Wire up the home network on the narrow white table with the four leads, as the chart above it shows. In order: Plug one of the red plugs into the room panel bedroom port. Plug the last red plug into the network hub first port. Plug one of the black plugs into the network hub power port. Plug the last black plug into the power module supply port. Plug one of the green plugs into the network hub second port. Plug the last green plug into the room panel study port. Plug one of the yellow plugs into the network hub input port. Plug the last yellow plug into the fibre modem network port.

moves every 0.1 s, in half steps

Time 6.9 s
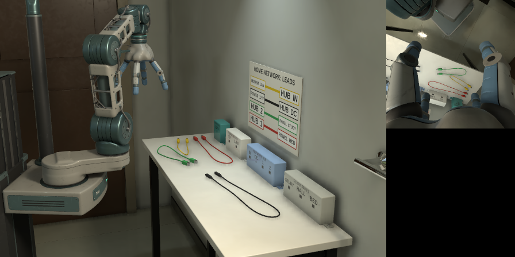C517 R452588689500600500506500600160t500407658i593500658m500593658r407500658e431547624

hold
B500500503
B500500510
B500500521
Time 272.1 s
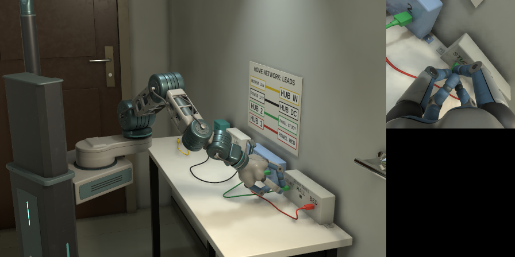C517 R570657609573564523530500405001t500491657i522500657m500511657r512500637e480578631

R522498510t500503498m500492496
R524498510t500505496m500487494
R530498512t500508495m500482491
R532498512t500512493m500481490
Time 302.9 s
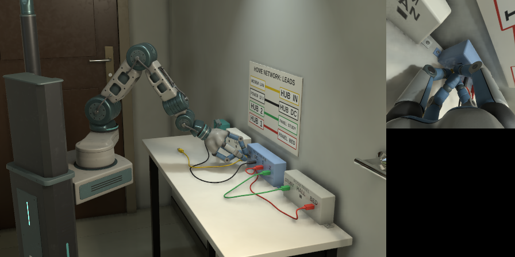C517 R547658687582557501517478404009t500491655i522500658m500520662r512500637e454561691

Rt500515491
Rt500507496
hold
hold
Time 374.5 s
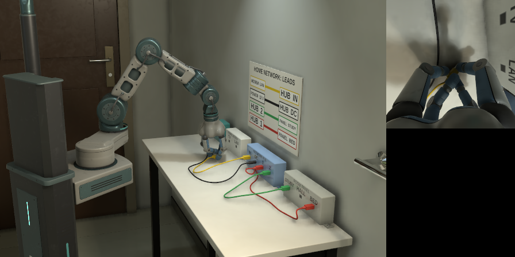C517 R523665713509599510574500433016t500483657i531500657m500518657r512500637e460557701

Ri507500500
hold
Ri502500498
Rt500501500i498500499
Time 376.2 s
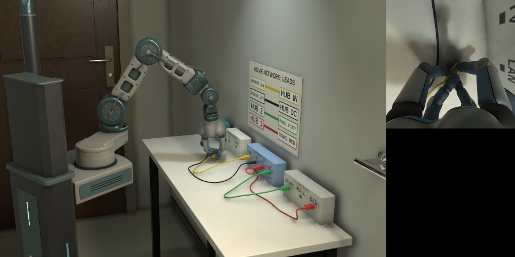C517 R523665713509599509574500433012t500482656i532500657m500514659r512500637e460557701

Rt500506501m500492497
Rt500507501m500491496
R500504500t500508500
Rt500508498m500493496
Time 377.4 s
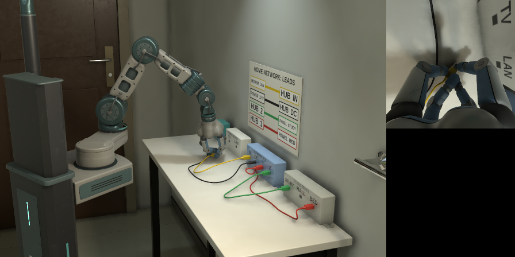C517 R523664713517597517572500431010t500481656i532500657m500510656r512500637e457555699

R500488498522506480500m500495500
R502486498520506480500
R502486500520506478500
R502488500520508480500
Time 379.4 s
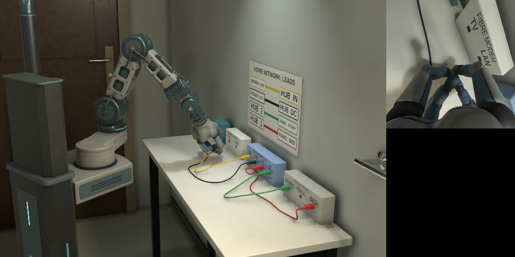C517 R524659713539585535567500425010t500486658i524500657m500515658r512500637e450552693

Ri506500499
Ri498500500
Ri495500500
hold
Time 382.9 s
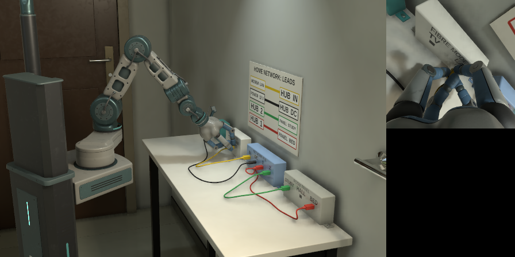C517 R537657719565573522530502405010t500486658i523500657m500515658r512500637e450554700

hold
R498500500
hold
R498500498
hold
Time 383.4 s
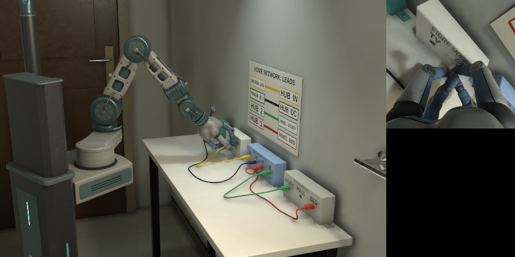C517 R537657719565573522530502405010t500486658i523500657m500515658r512500637e449554700

R500500500
R502500502
hold
R502500500
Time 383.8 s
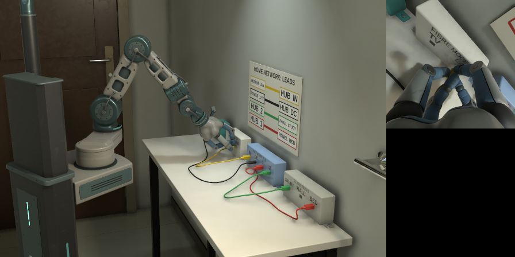C517 R537657719565573522530502405010t500486658i523500657m500515658r512500637e450554700

hold
hold
R502500500
R504500500
R504500502
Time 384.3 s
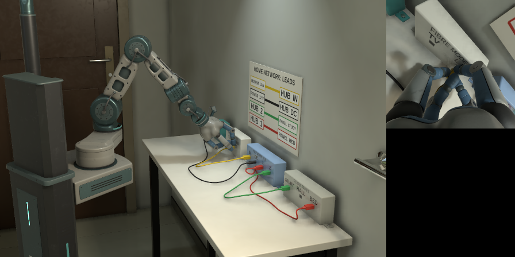C517 R537657719565573522530502405010t500486658i523500657m500515658r512500637e450554700

R506500502
R506500502
R506500502
Re496506502
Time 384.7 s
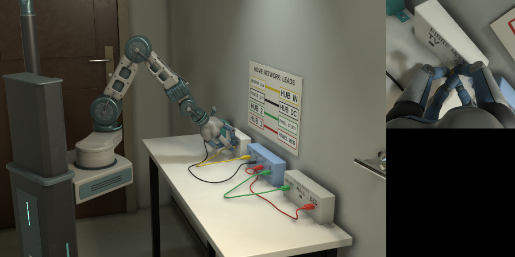C517 R538658719565573522530502405010t500486658i523500657m500515657r512500637e450554700

hold
hold
hold
hold
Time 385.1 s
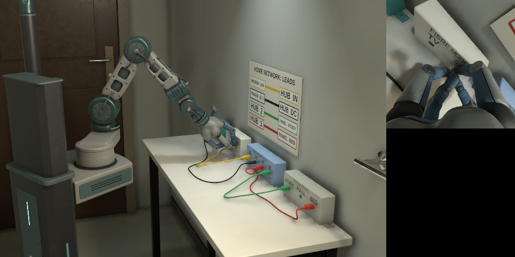C517 R538658719565573522530502405010t500486658i523500657m500515657r512500637e449555700

Rt500490500m500507500
Rt500484499m500511500
Rt500484497m500510499
Rt500495500m500505500
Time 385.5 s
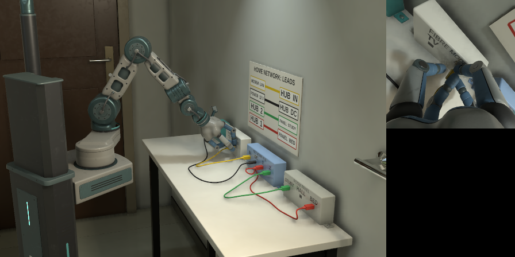C517 R538658719565573522530502405031t500473656i523500657m500523657r512500637e450555700

Rt500505501m500498500
Rt500508502m500496501
Rt500507500
Rt500504500
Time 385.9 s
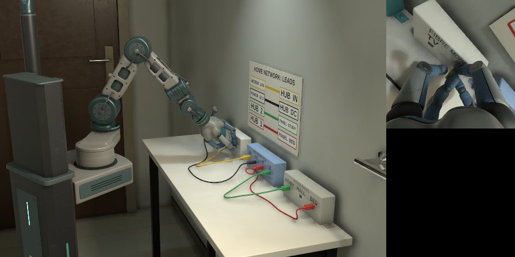C517 R538657719565573522530502405023t500479657i523500657m500521658r512500637e450555700

hold
hold
hold
R496500498502500496500m500499500
R490498496502500492500
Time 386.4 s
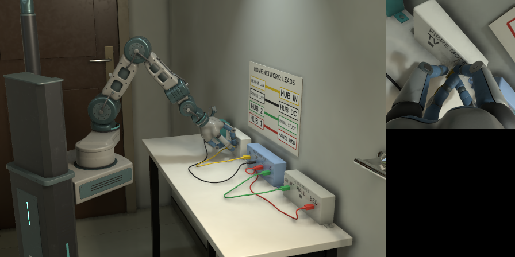C517 R538658719566571523530502405021t500480657i523500657m500520658r512500637e450555700

R484500496502498488500
R480502496502498488500
R482504494500500490500
R486504496500500492500
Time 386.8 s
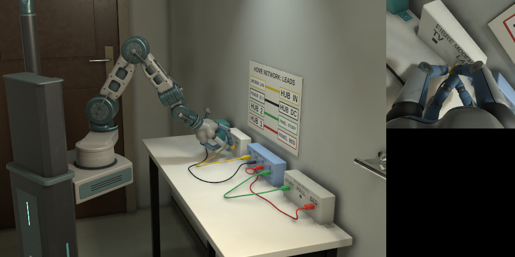C517 R534658718572566524531500405020t500480657i523500657m500520658r512500637e448555699

R492502498
hold
hold
hold
Rt500514498m500487497
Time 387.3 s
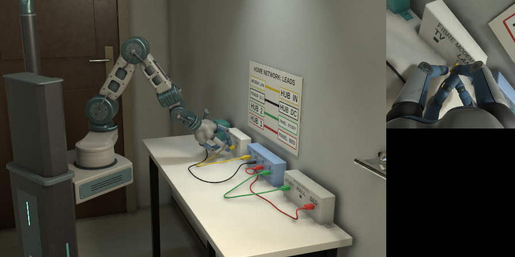C517 R534658718572565524531500405020t500481657i523500657m500520658r512500637e448555699

hold
Rm500488497
Rt500505499m500492498
Rt500507497m500486495
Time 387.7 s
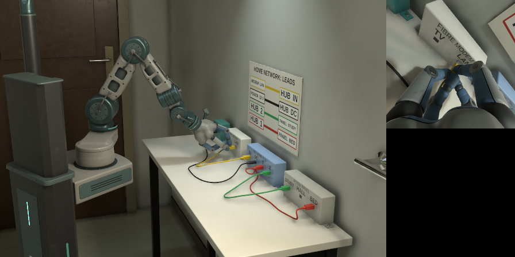C517 R533658718572565524531500405001t500491657i523500657m500511657r512500637e448555699

Rt500510496m500485494
Rt500513494m500483492
Rt500516492m500480489
Rt500518489m500478486
Rt500520486
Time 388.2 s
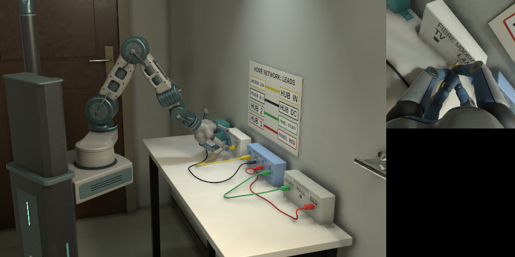C517 R533658718572565524531500405000t500491658i523500657m500510658r512500637e447555699

hold
hold
R506500502
R512500504
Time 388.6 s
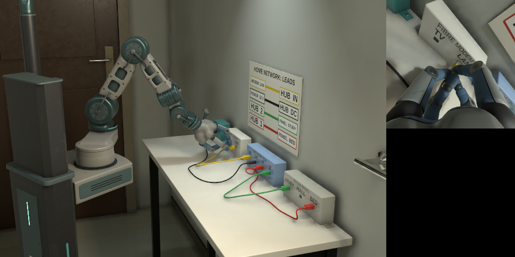C517 R534658718572565524531500405000t500491657i523500657m500510657r512500637e448555699

R518498506
R522498506
R526496508t500505497m500492495
R532496508502500496500t500507496m500489493
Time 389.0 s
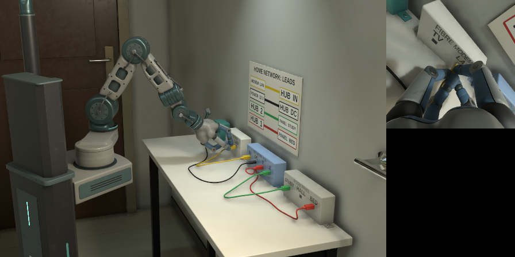C517 R535657718572566524531500405000t500491657i523500657m500510657r512500637e449556699

R532496510t500509495m500485490
R534500510t500512494m500481488
R536498512t500513493
R540498512t500515492m500482490
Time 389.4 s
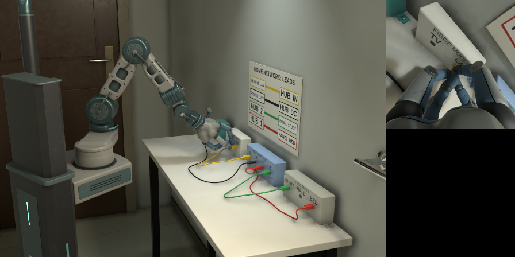C517 R536657719571566524531501405000t500492656i523500657m500511656r512500637e449556699

R542498512
hold
R536500510
R530502508
R520504504
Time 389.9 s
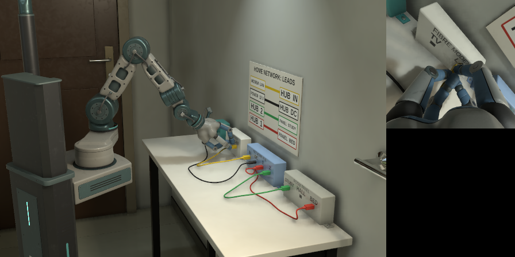C517 R536657719572566524531501405000t500492656i523500657m500511656r512500637e449556699

R508506502
R504506500
R500506498
hold
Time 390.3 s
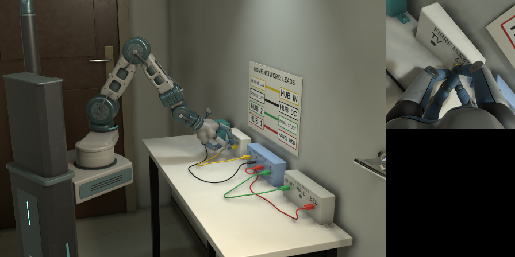C517 R536657719573564524531501405000t500493656i523500657m500511656r512500637e449556699

Rt500502499m500490497
Rt500503498m500486495
Rt500505497m500487496
Rt500494499i512500500m500501498
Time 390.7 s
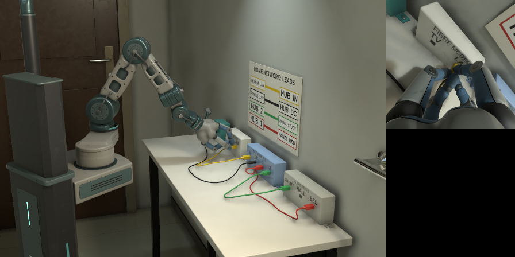C517 R536657718573564524531501405000t500490657i523500657m500509657r512500637e449556699

Rt500485497m500510500
hold
Rt500486499m500510499
Rt500498502m500507500
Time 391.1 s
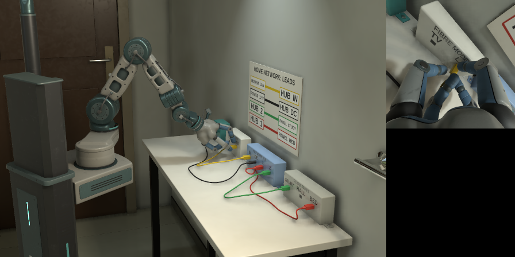C517 R536658719573564524531501405024t500475655i534500657m500518657r512500637e449556699

Rt500503503m500503500
Rt500506502m500500501
hold
hold
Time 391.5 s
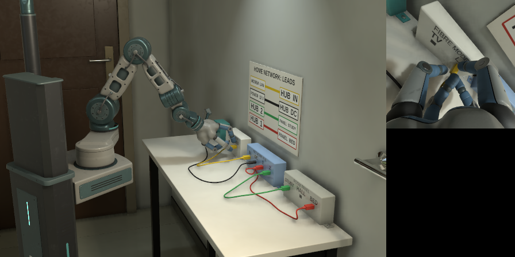C517 R536658719573564524531501405023t500479657i534500657m500521657r512500637e449556699

Rt500501500
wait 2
R496494498
R490484496
R480470494
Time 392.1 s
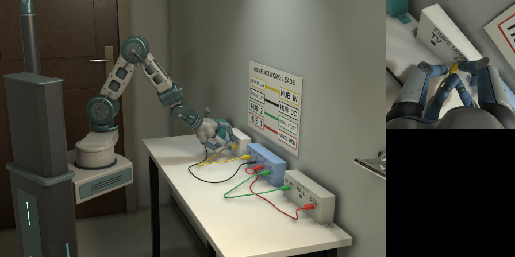C517 R535655718573564524531501405022t500480657i534500657m500520657r512500637e448555699

R470460492
R458450488
R448444483
R444442481e400480497
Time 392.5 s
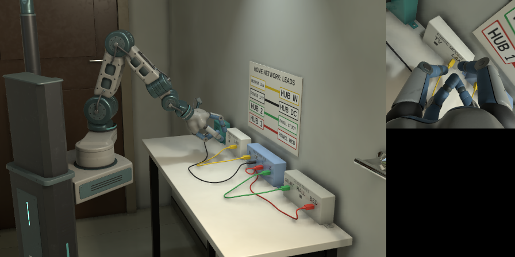C517 R525644715573564524531501405022t500480657i534500657m500520657r512500637e433549698

R446446483e402488499
R458456488e424492499
R476472490e452494499
R488488494e478496500
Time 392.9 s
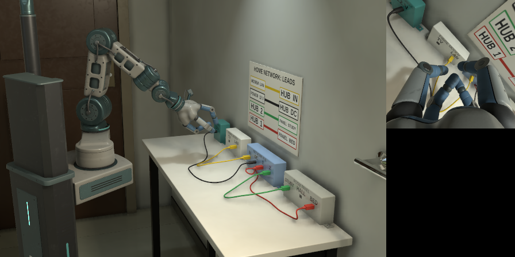C517 R517636713573564524531501405022t500480657i534500657m500520657r512500637e417547698

Re494498500
hold
R502500500
R500498500t500492500i494500500m500508500r478500514
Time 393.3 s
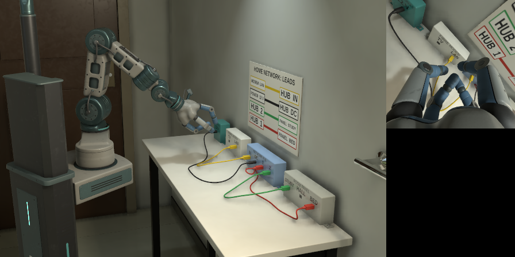C517 R517636713573564524531501405022t500479657i534500657m500520657r511500637e416547698

R494494498t500480500i506500500m500520500r448500520
R488490496t500469500i519500500m500531500r441500518
R480484494t500464500i532500500m500537500r441500509
R474480492t500462500i538500500m500540500r451500502
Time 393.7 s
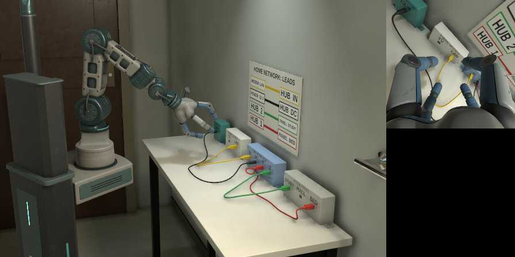C517 R514633712573564524531501405090t500444658i554500658m500553658r449500658e412546698

R470476492t500462500i540500500m500540500r455500500
R472478490t500471500i534500499m500534499r464500499
R478482492t500481499
R484488496i510500499
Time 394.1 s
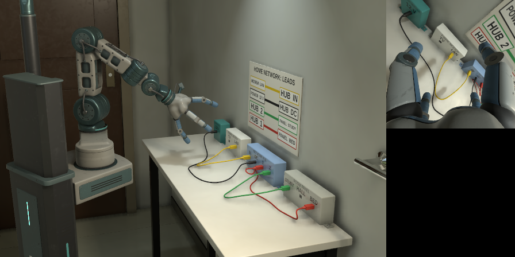C517 R508629710573564524531501405160t500408658i592500657m500591658r408500658e403546699

R492494498
hold
hold
hold
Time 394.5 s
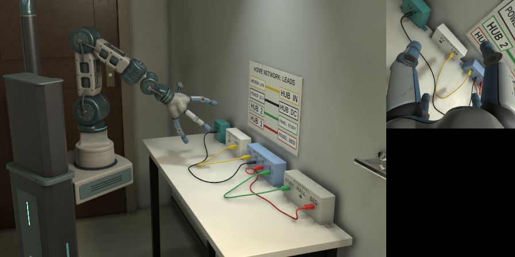C517 R507628710573564524531501405160t500406657i594500657m500593657r406500657e402546699

hold
R500500500
hold
hold
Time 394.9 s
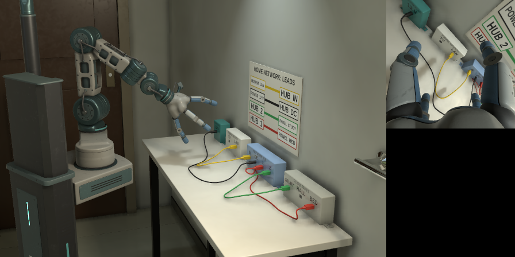C517 R507628710573564524531501405160t500406657i594500657m500593657r406500657e402546699

done
